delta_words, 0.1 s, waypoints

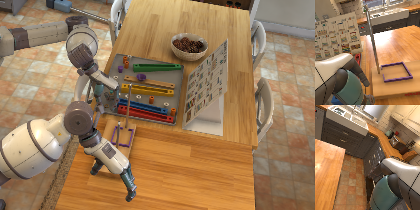R -12 1057 832, 0 100 0, 85 0 -52, 119, tips 21 -14 152, 30 130 154, 6 130 155. L -70 1250 1394, 4 95 -30, -99 0 -12, 13, tips 22 -35 154, 23 -81 155, 9 -55 93. Base. Camera 1345, 8 65 75, 99 -12 0

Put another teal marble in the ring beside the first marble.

R right 0 tipaway 0t500500500 L right 2 up 1 away 58 tipnear 2 cw 1 open 1t499500500i500500500m500500500 B500500500
